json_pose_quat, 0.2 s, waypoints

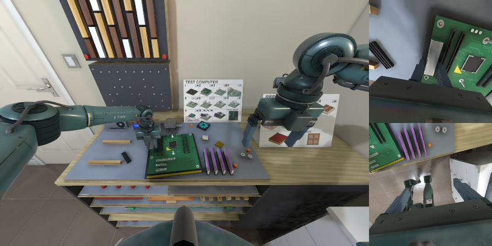R 348 -228 309, 0 0 -100, 0 -100 0, 110. L 555 170 59, 0 0 -100, 12 -99 0, 30. Base. Head 0 38. Camera 116 0 554, 79 0 -61, 0 -100 0
{"right": {"position": [0.348, -0.228, 0.309], "rotation": [0.000, -1.000, 0.000, 0.000], "gripper": 0.110}, "left": {"position": [0.555, 0.170, 0.059], "rotation": [0.000, 0.998, 0.059, -0.002], "gripper": 0.030}, "base": [0.000, 0.000, 0.000], "head": [-0.003, 0.661]}

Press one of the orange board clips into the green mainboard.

{"left": {"position": [0.555, 0.170, 0.083]}}
